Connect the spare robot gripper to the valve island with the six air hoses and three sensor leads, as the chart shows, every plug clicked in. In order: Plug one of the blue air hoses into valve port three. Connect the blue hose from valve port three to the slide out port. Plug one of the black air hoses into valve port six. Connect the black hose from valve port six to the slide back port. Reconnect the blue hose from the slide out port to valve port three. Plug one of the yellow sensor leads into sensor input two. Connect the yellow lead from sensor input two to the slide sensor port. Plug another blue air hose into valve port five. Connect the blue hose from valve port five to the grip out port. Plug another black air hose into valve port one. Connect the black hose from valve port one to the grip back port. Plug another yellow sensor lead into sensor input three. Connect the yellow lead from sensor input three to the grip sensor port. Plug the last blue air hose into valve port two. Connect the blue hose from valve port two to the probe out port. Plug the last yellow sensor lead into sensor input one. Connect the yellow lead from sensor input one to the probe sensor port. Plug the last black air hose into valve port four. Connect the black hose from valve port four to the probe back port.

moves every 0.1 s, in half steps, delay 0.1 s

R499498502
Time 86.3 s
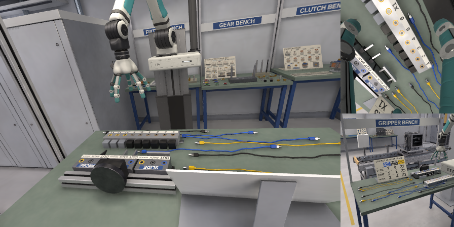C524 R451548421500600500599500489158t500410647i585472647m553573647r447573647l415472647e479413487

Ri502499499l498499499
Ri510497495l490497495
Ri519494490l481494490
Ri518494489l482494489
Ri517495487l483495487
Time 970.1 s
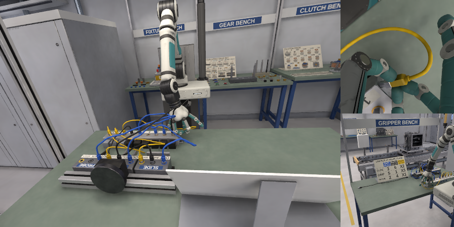C524 R509609424523597496483500401012t500485632i591470645m507511631r493512632l411471645e503464484

hold
hold
hold
R493496500
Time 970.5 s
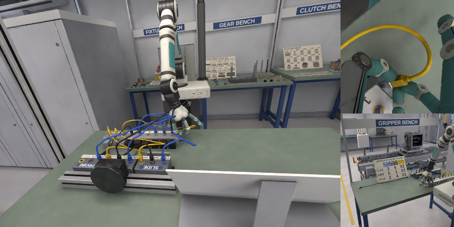C524 R509609424523597496483500401012t500486632i591470645m507511631r494512632l411471645e503464484

R492494497
R491494498
R491492498
hold
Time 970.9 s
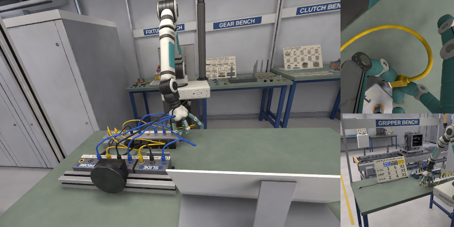C524 R509608424523597496483500401012t500485632i591470645m506511630r493512632l411471645e503464485

hold
hold
hold
R488494496
R485490494498500499500
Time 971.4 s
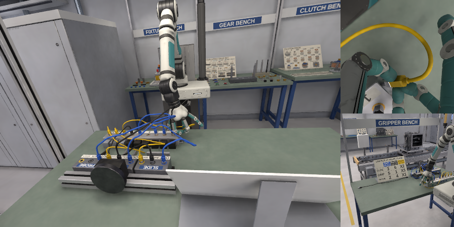C524 R509608424523597496483500401012t500485632i591470645m506511630r493512632l411471645e502464485

R483490492
R480492493
R485494496
hold
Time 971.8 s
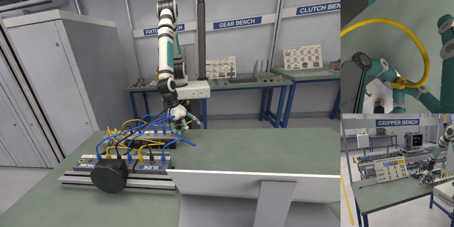C524 R506607423524597496482500402012t500485632i591470645m506511630r494513632l411471645e501464485

hold
hold
R497496500
hold
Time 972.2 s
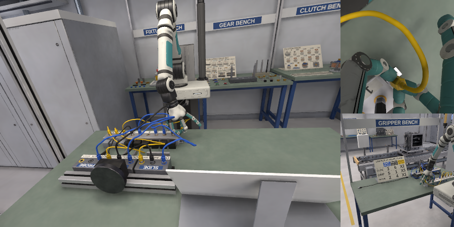C524 R506607423524597496482500402012t500485633i591470645m506510630r494513632l411470645e501464485

hold
hold
hold
hold
R500494503
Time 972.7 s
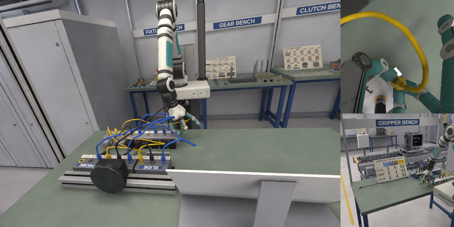C524 R506607423524597496483500402012t500485633i591470645m506510630r494513632l411470645e502464485

R505492506
R512486517
R519480527500498497500
R521470541499498494500
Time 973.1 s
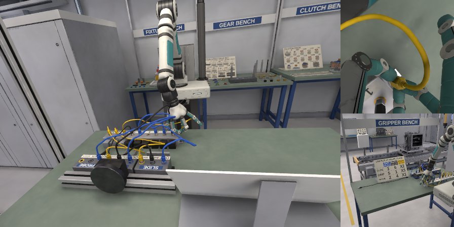C524 R508605425524597496483500401012t500485633i591470645m506510630r494512632l411471645e503462489

R520462553499500494500
R508450559499500494500
R490442560499500494500
R461442555499500494500
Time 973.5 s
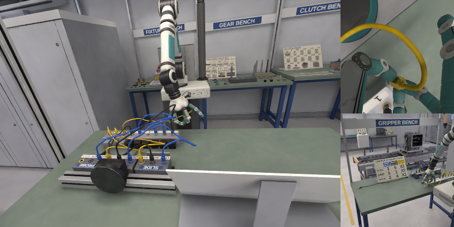C524 R511596436527596495483499401012t500485633i591470645m506510630r494512632l411471645e505457506

R434448551499500494500
R411456541501500496500
R395466533502500497500
R385470529
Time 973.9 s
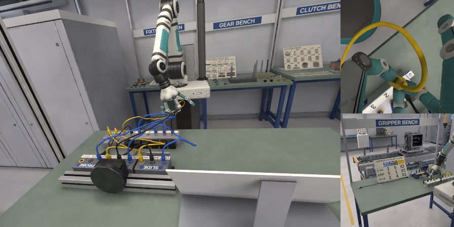C524 R497585446531595494483499401012t500485633i591470645m506510630r494512632l411471645e506455517

R383472529501500498500
R381472531
R380472530
R382472526500500500500
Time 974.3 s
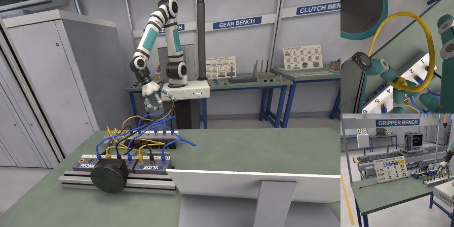C524 R472579452533594493483499401012t500485633i591470645m506510630r494512632l411471645e502455516

R383472522
R385470516499502502500
R388468506495504504500
R389466494491506506500
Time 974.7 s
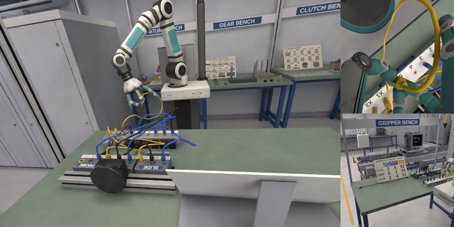C524 R448573457533594491482497402012t500485633i591470645m506510630r494512632l411471645e494457512

R392466486487508508500
R396464482487510508500
R397464480487510508500
R398464478487510508500
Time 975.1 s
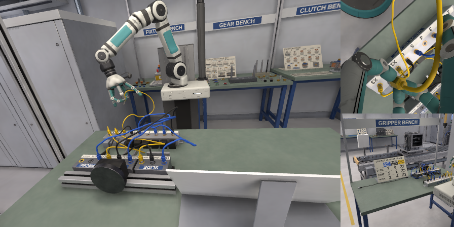C524 R425565453528594481476488404012t500485633i591470645m506510630r494512632l411471645e484459509

R402466474485510506500
R416474459484510505500
R432482441482512501500
R448488420482512497500
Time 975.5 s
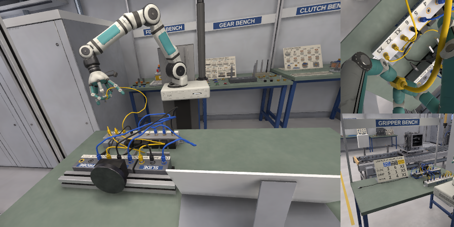C524 R405559445523592469470476408012t500485633i591470645m506510630r494512632l411471645e474464506

R458494406482514494500
R466498396480514493500
R468500396480514493500
R474502398482514491500
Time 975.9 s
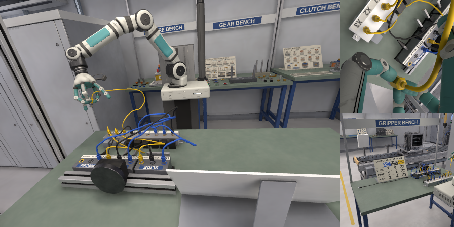C524 R395558424524586455460467415012t500485633i591470645m506510630r494512632l411471645e463471498

R482508398486514489500
R490518400494516485500
R500528404499516482500
R508538406506518479500
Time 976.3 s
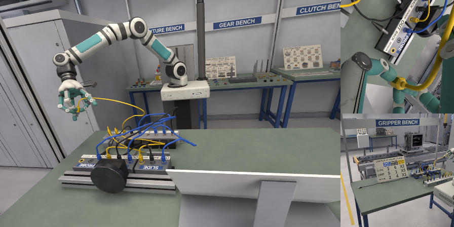C524 R391562400527580447446467423012t500485633i591470645m506510630r494512632l411471645e455482487

R514542408510518480500
R517546415513516480500
R517550428513514480500
R514560448514512481500
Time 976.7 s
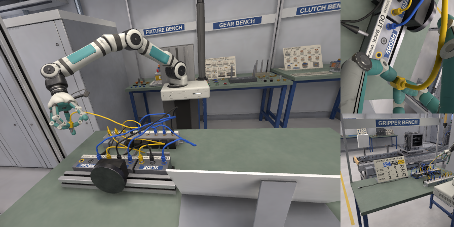C524 R393571383533580450434482427012t500485633i591470645m506510630r494512632l411471645e449498475

R513566467518508483500
R509570484514504488500
R508568496509500492500
R505558504505500496500
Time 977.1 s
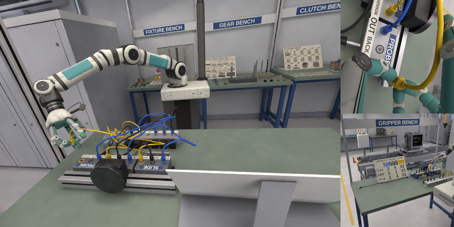C524 R395586377540581458430498429012t500485633i591470645m506510630r494512632l411471645e445513468

R503546502
R502528501
R502514501
R502504501
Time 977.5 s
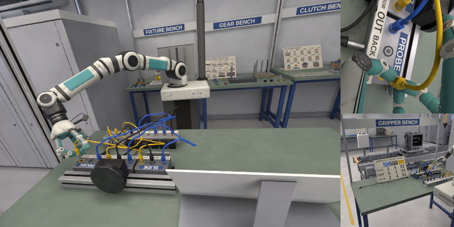C524 R396595377541582459430500429012t500485633i591470645m506510630r494512632l411471645e444517467

hold
hold
hold
hold
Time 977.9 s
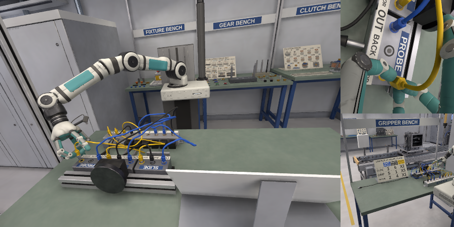C524 R396595377541582459430500429012t500485633i591470645m506510630r494512632l411471645e444517467

hold
R505496504
hold
hold
hold
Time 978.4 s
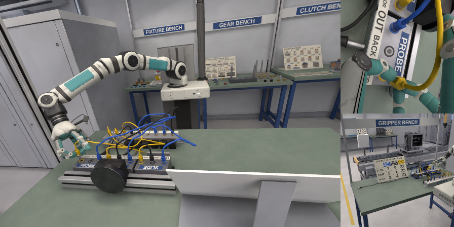C524 R396595377541582459430499429012t500485633i591470645m506510630r494512632l411471645e445516467

hold
R503508502504500495500
R505516504506500492500
R503516502
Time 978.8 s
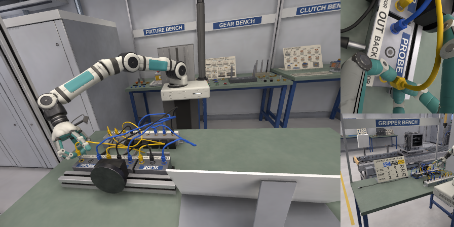C524 R396597377543581461430503429012t500485633i591470645m506510630r494512632l411471645e444520467

R502508501
R500502503
R501502506498500499500
R499502504
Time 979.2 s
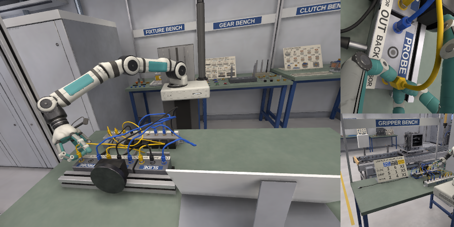C524 R396599377544581461430504429011t500485632i591470645m506510630r494513632l411471645e443522466

R498502506497500498500
R498502506497500498500
R499500504497500498500
R499500504502500501500
